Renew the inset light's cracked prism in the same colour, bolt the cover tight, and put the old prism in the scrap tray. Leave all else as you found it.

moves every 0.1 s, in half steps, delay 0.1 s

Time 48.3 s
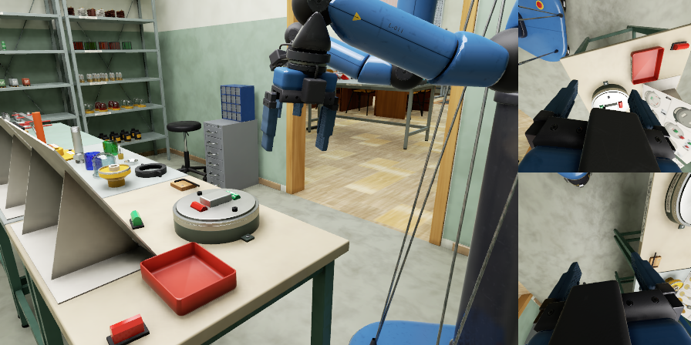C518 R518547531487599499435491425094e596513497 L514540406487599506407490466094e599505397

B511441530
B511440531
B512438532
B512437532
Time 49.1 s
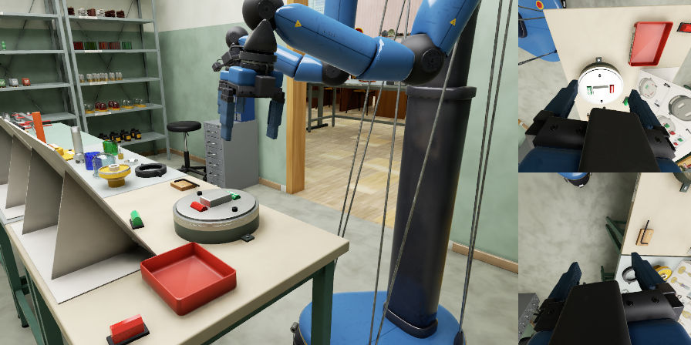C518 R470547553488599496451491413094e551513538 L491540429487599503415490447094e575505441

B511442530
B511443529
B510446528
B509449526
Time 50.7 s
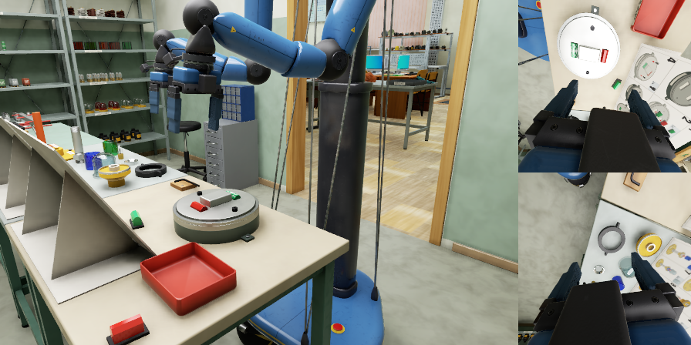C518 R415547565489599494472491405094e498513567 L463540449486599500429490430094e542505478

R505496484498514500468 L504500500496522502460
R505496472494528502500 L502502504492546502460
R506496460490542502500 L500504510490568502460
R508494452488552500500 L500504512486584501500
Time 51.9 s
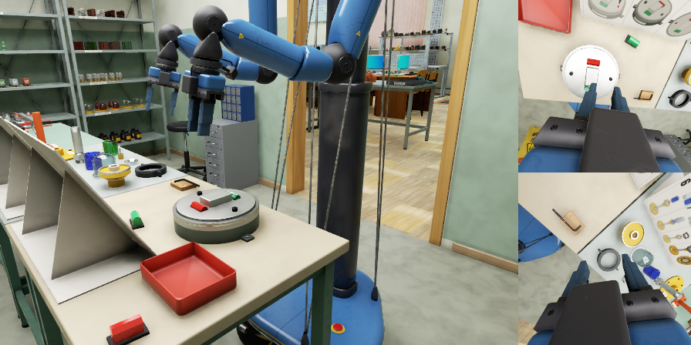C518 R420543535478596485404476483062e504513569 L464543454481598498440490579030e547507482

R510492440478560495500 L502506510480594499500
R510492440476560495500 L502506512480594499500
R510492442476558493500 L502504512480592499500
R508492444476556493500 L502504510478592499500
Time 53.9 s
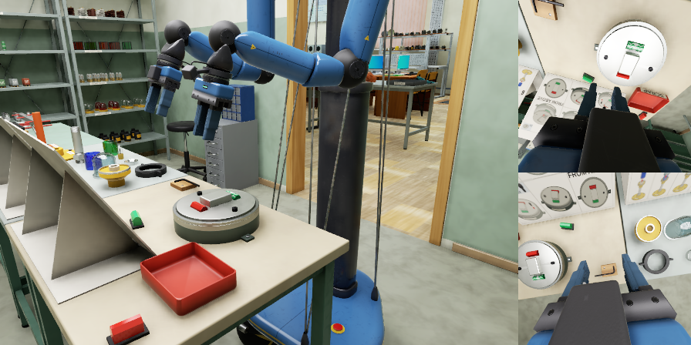C518 R424540508469592476432496573062e501513569 L465548464473596493568514428030e556510487

hold
R500504500 L500502500
R500514500e498514498 L500514500e498514500
R500530502e498532498 L500530500e498532500
R500542500e500542500 L500542500e500542500
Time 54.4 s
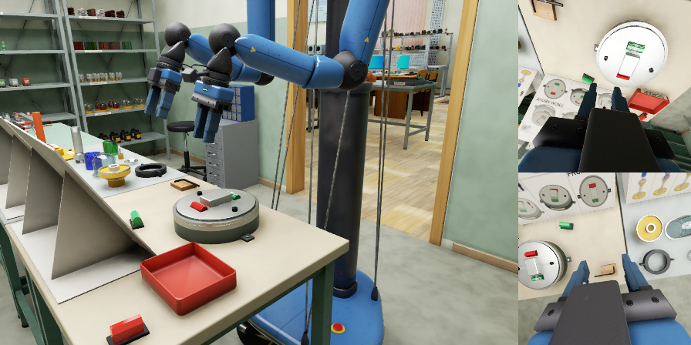C518 R424542508469592476432496573062e502514569 L465550464473596493568514428030e556511487

R500550500e502542502 L500550500e502542500
R500550500e502540500 L500550500e502542500
R500544500e500540500 L500544500e500540500
R500536500e498540498 L502538500e500540500
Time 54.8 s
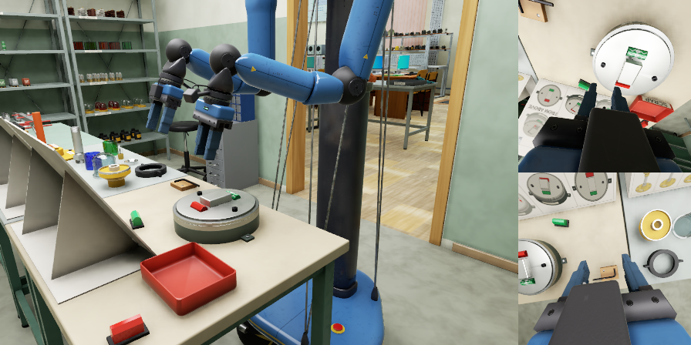C518 R424554508469592476432496573062e502525570 L465562464473596493568514428030e556523487

R500538500e498540498 L502538500e500540500
R500538500e498540498 L500538500e498540500
R500536500e498540498 L500536500e498540500
R500526500e496540496 L500526500e496540500
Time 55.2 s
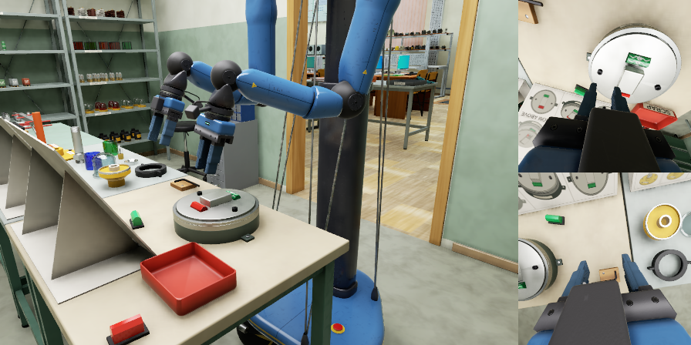C518 R424563508469592476432496573062e502534570 L465571464473596493568514428030e556532487

R500514500e496526496 L500512500e496524500
hold
hold
hold
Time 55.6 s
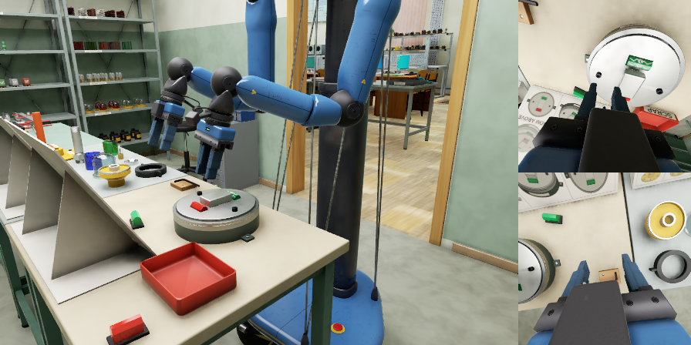C518 R424564508469592476432496573062e501538569 L465572464473596493568514428030e556535487

hold
hold
B504499500
B512498500
B518497500
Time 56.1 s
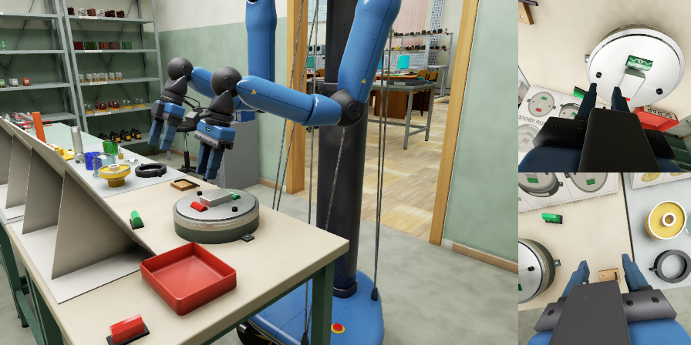C518 R424564508469592475432496573062e501538569 L464572464473596493568514428030e555535487

B517497500
B511498500
R502498502
hold
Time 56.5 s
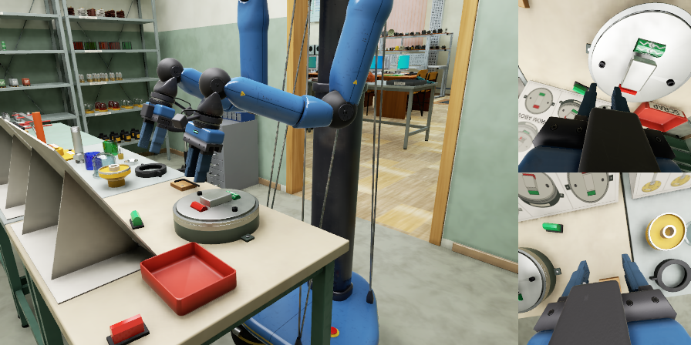C518 R417565503469592476432497573062e495538565 L458573459474596493568514428030e550535483

hold
R504496502500500500500 L504498502
hold
hold
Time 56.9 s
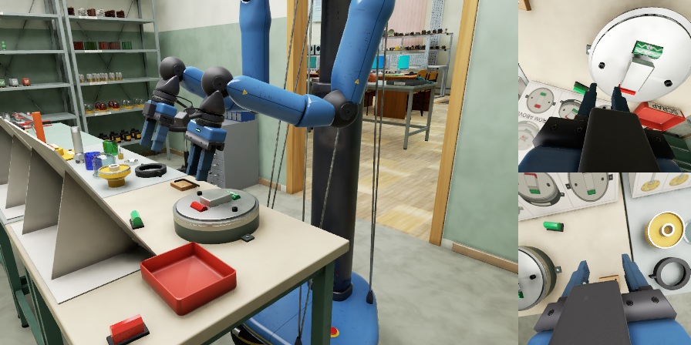C518 R419564505469592476432496573062e496538565 L460572460473596493568514428030e550535483

hold
hold
R504498502
hold
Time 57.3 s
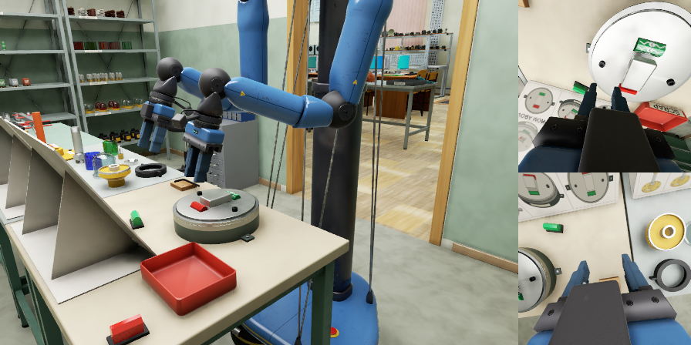C518 R418565504469592476432497573062e495538565 L459573460473596493568514428030e550535483

R500500500 L502506510500502496492
L503516526503506486500
L503522534505508482500
L503520534505508484500
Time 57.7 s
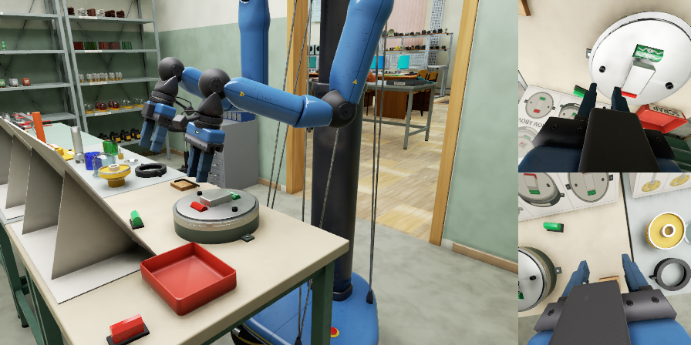C518 R419564504469592476432496573062e495538565 L460574463478597494567511426030e549535483

L505514526502506488500
L504504512
hold
hold
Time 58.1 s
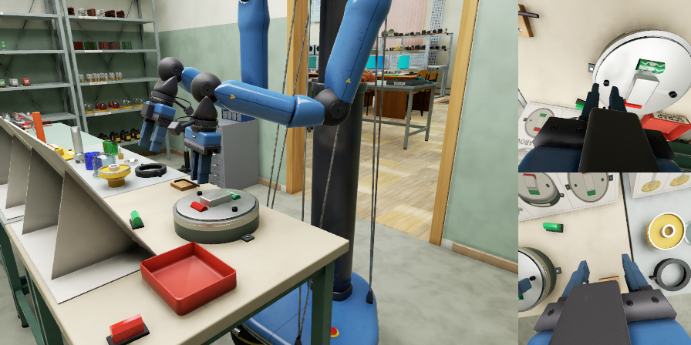C518 R418564504469592476432497573062e495538565 L460577468486599497564507424022e546534484

hold
hold
hold
L498518498502500488500
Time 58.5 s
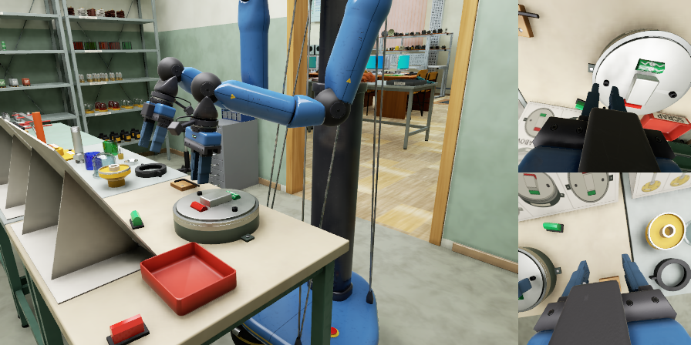C518 R418564504469592476432496573062e495538565 L460577468486599497564507424022e546534484

L498536496505500478500
L498534496505500480500
L500524498503500486478
L502514500
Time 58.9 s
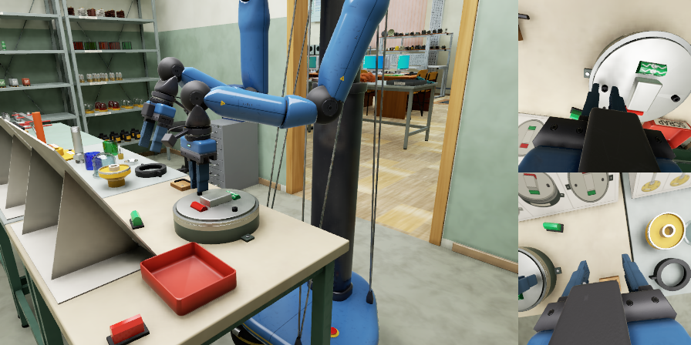C518 R418564504469592476432496573062e495538565 L460583467498600500565501424022e539532482

L502506500500492500500
L502502500500450500500
L500500500500406500500
L500498500500386500500
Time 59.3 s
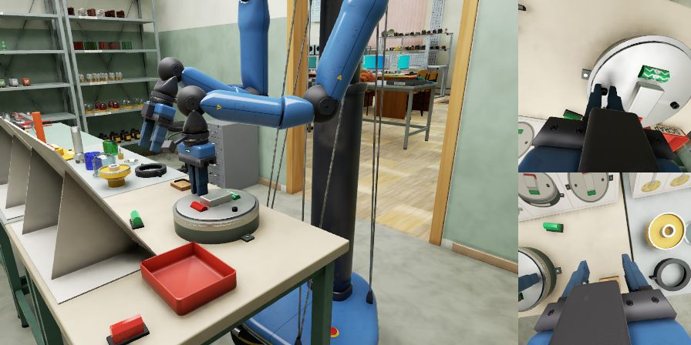C518 R419564504469592476432496573062e495538565 L460585467500600500577500436012e538531482

L500500500500384500500
L500500500500384500500
L500500500500392500505
L502500500500432500500
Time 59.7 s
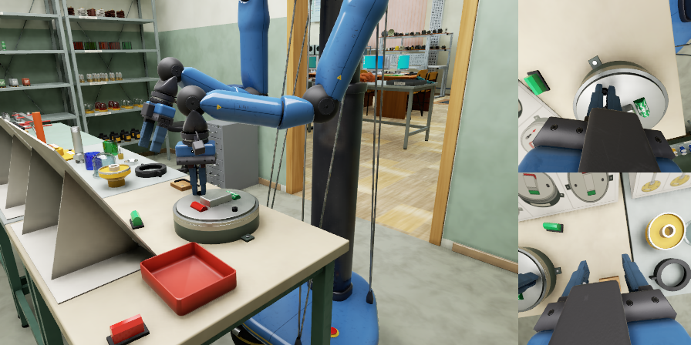C518 R418564504469592476432497573062e495538565 L460585467500600500598500518011e538531482

L502500500500476500500
hold
hold
hold
L494498498
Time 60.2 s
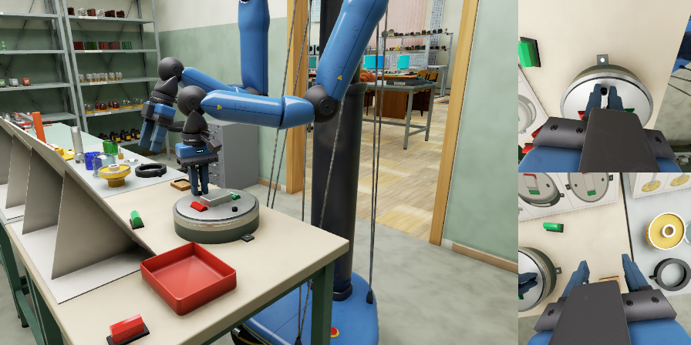C518 R418564504469592476432496573062e495538565 L460585467500600500588500547016e538531482

L490500498
L488500510
L483500523
L493498524
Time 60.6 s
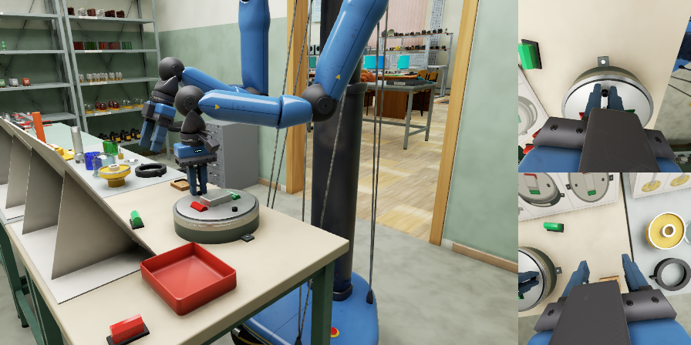C518 R419564504469592476432496573062e495538565 L459585469501600500588499547016e537531482

L510498510
L525500481
L530500453
L520502457
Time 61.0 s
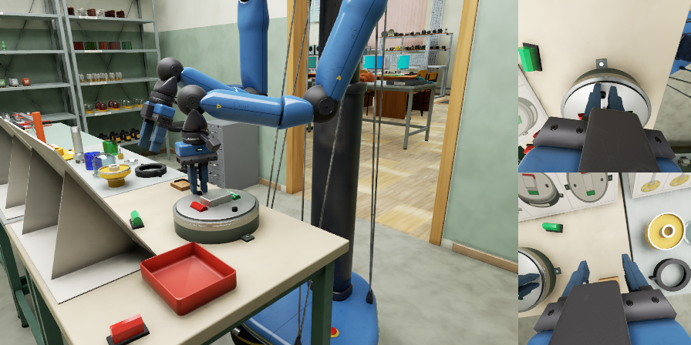C518 R418565504469592476432497573062e495538565 L460585468499600500589501546016e539532483

L499502482
L477500519
L470498547
L482498543
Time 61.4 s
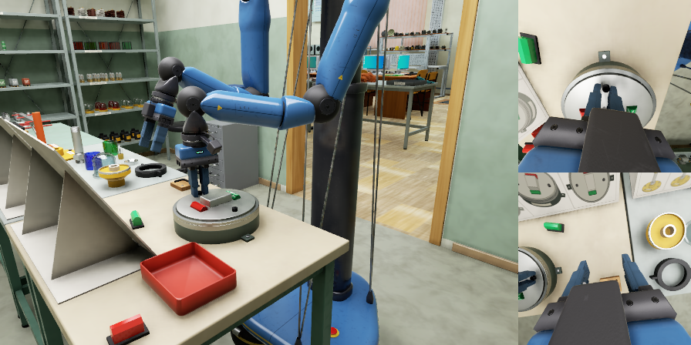C518 R419564504469592476432496573062e495538565 L459585468500600500588500547016e537531482

L505498518
L525500481
L532500453
L520500457
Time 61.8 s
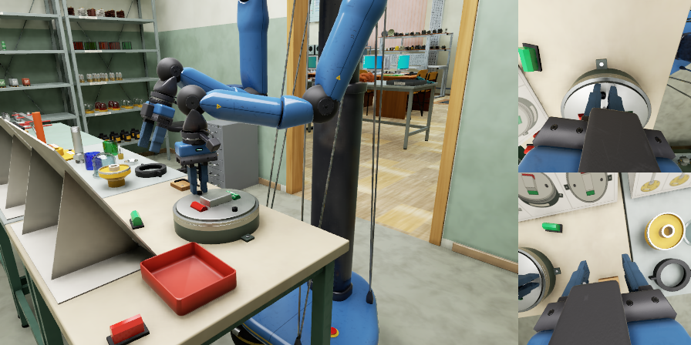C518 R418565504469592476432497573062e495538565 L461585466499600500589501546016e540532482

L499500482
L477498519
L470500547
L482498541
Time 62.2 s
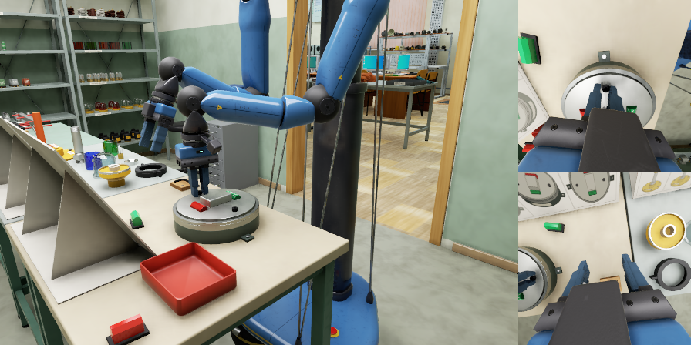C518 R419564504469592476432496573062e495538565 L459585468500600500589500547016e537531482

L505498518
L525500481
L532500453
L520500457
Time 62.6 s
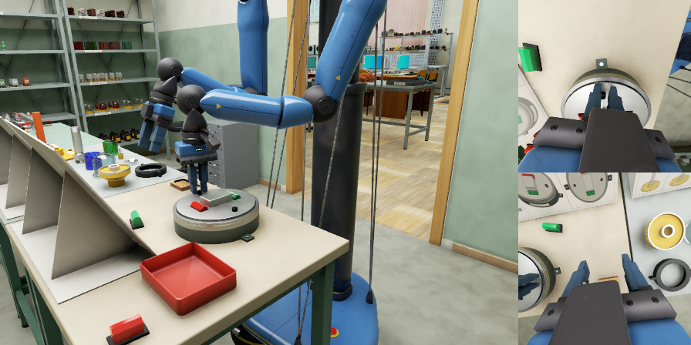C518 R418565504469592476432497573062e495538565 L461585466499600500589501546016e540532482

L497500482
L477500519
L470500547
L482498543
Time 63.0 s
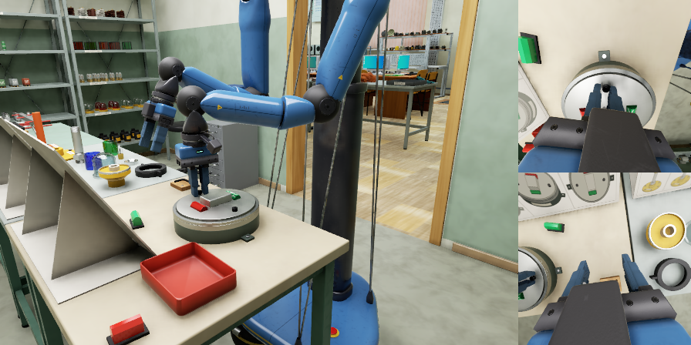C518 R419564503469592476432496573062e495538565 L460585467500600500589499547016e538531481

L505498518
L525500481
L532500453
L520500457
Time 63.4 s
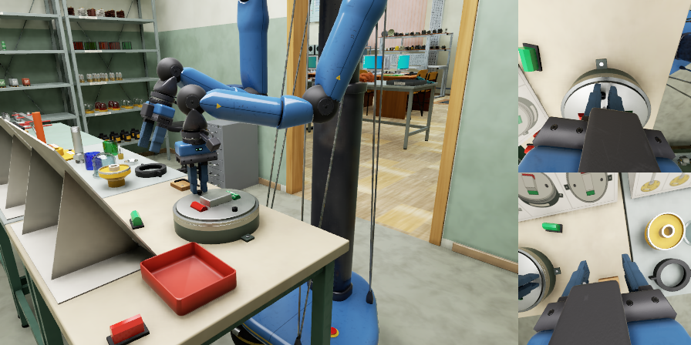C518 R418565504469592476432497573062e495538565 L460585468499600500589501546016e538532483

L499500480
L477500519
L470500547
L482498543
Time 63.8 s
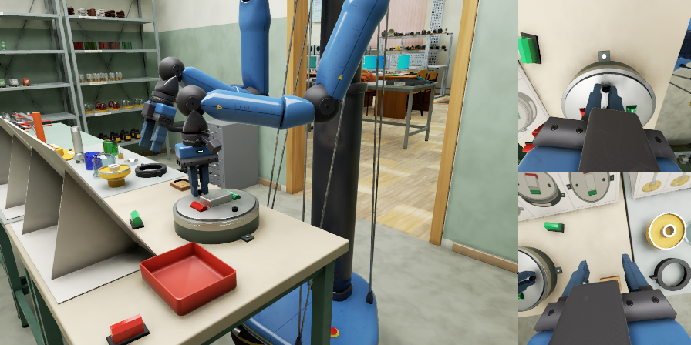C518 R419564503469592476432496573062e495538565 L459585467500600500589500547016e538531481

L505498518
L525500481
L532500453
L520500457
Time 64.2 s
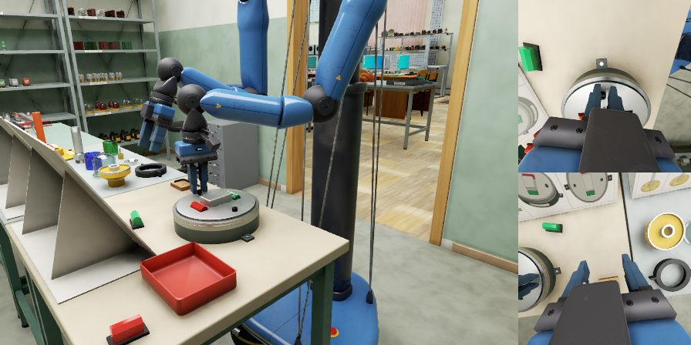C518 R418565504469592476432497573062e495538565 L460585468499600500589501546016e539532483

L497500482
L477500521
L470500549
L482498543
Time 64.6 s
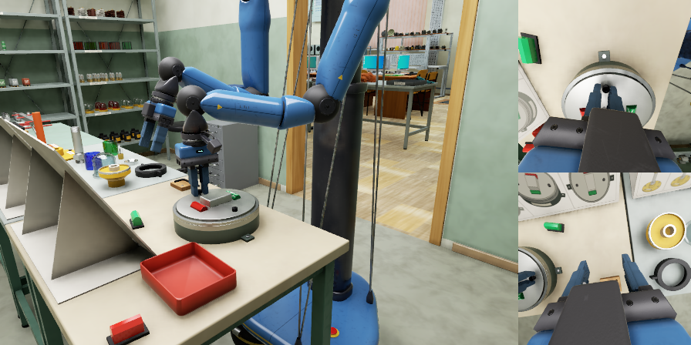C518 R419564503469592476432496573062e495538565 L459585467500600500588500547016e538531481

L507498516
L525500479
L530500453
L518500461
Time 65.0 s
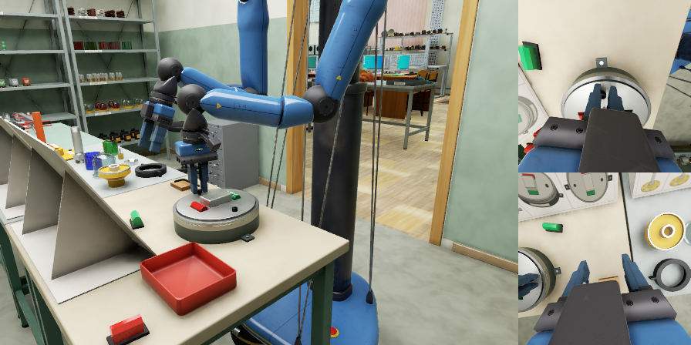C518 R418565504469592476432497573062e495538565 L460585467500600500589500546016e539532483

L497500482
L484498507
L483500523
L489500520
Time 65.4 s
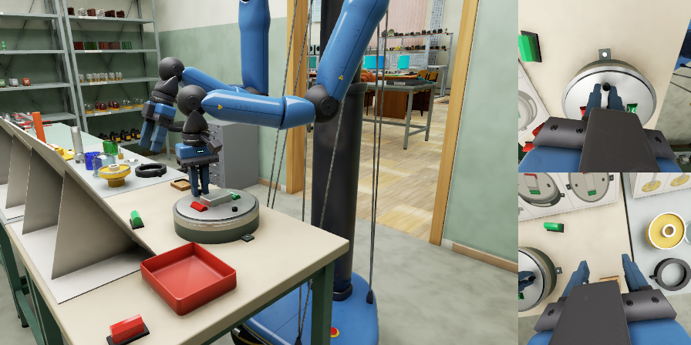C518 R419564504469592476432496573062e495538565 L460585465500600500589500546016e538531481

L500498508500492502484
L506498502500454500500
L504500500500412500500
L500500500500396500500
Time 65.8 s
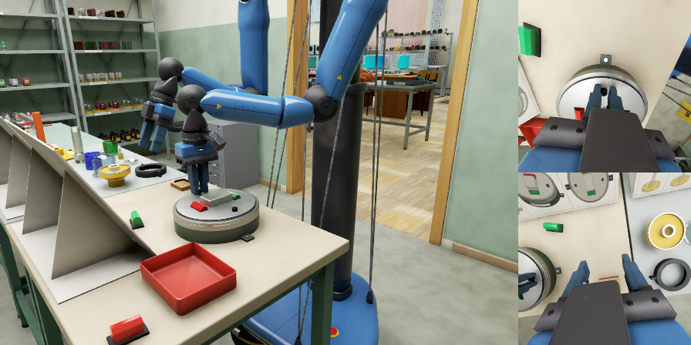C518 R418564504469592476432496573062e495538565 L460585467500600500574500567013e538531482

L500500502500392500500
L500500500500392500500
L500498500500400500500
L500496500500438500500
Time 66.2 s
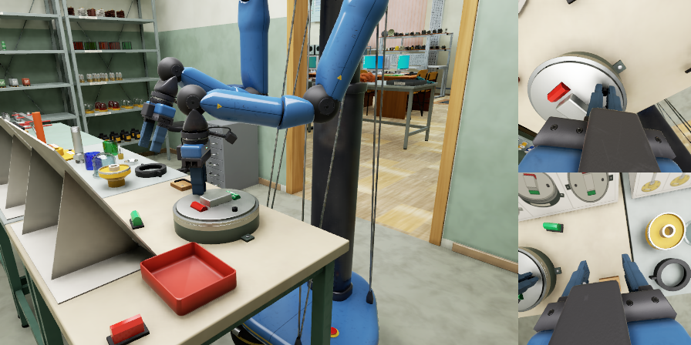C518 R418564504469592476432497573062e495538565 L460585467500600500502500600011e538531482

L500494500500472500500
L500494500500450500500
L500498500500420500500
L500500500500442500500
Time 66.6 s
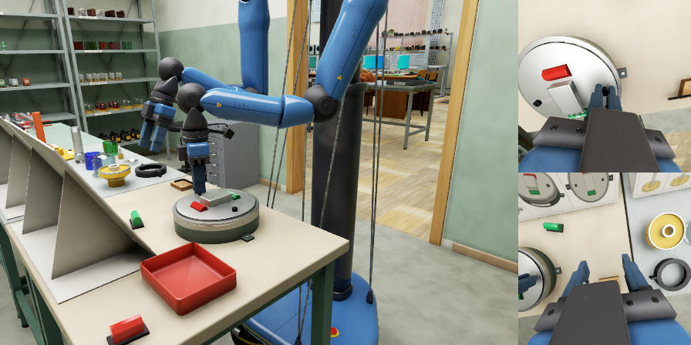C518 R418564504469592476432496573062e495538565 L460584467500600500453500588011e538531482

L500500500500480500500
hold
hold
L500502500500500500511
L500504500
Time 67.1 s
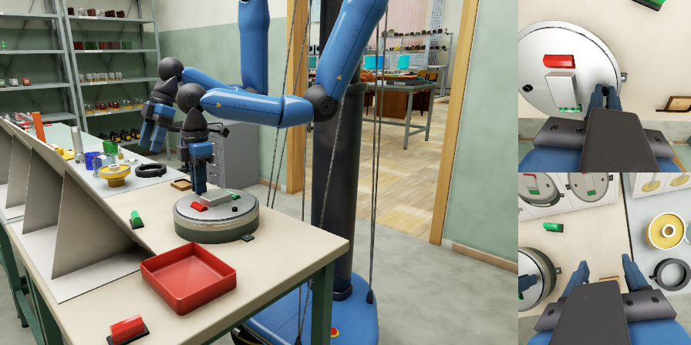C518 R418564504469592476432496573062e495538565 L460584467500600500445500584011e538531482

hold
hold
hold
L502494500500506502500
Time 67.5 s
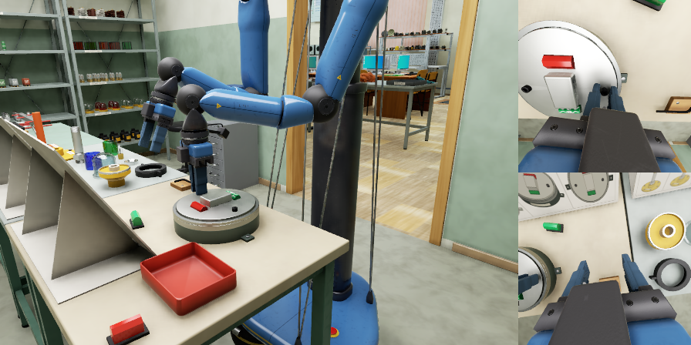C518 R418564504469592476432497573062e495538565 L460584467500600500445500584022e538531482

L502472498500534502500
L506452492498564502500
L525460473498584502500
L548482450496596502500
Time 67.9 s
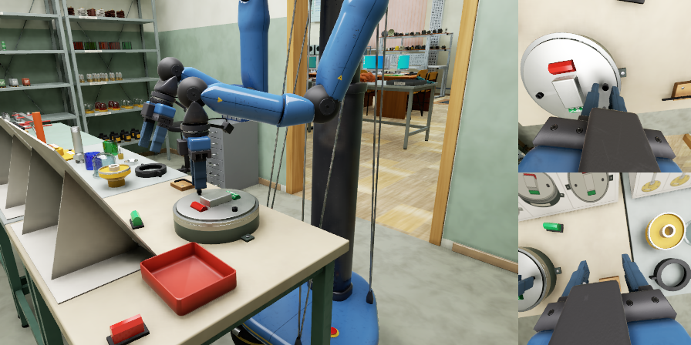C518 R418564504469592476432497573062e495538565 L460579466498600499468500595022e539532482

L559494438496598502500
L559498436494596502500
L557500438494596502500
L557500438494596500500
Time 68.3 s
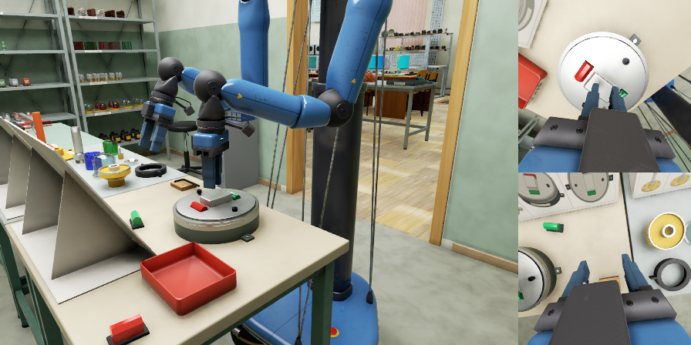C518 R419564504469592476432497573062e495538565 L473576452495600498548504587022e550535480

L550504446494586498500
L540512460494568498500
L525520473498548496500
L512528488500528494500
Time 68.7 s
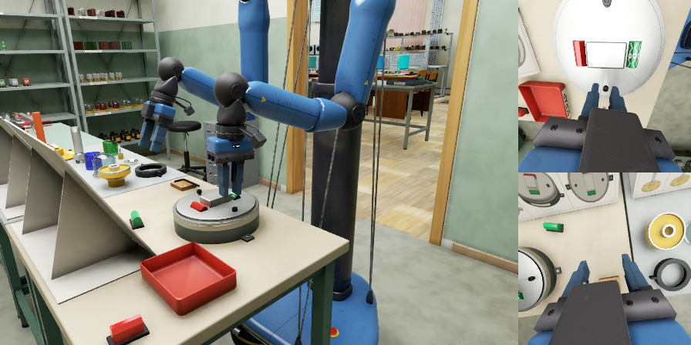C518 R418564504469592476432497573062e495538565 L483577442494600498587506550022e555536480

L504530498502518494500
L502530502502514494500
L500522502502508496478
L500512502500504498500
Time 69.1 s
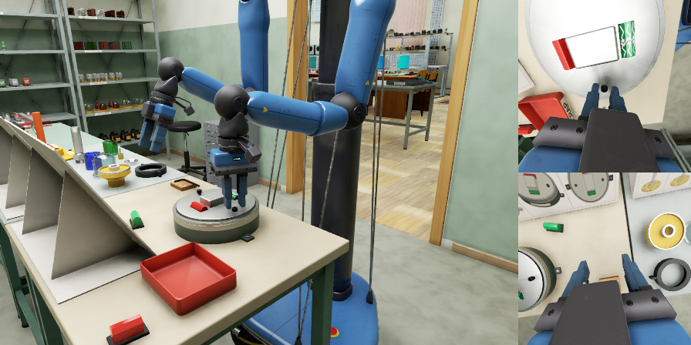C518 R418564504469592476432497573062e495538565 L484584441499600500594501534022e554536479

L500504500500474498500
L500500500500426500500
L502498500500394500500
L502498500500384500500
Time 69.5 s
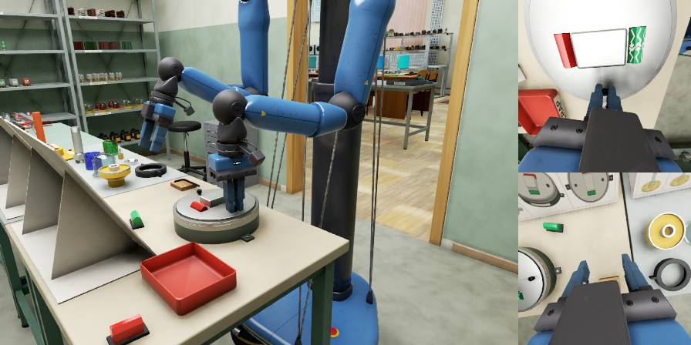C518 R418564504469592476432497573062e495538565 L484585441499600500583500556012e554536479

L502498500500382500500
L502498500500384500500
L502498500500410500510
L502498500500458500504
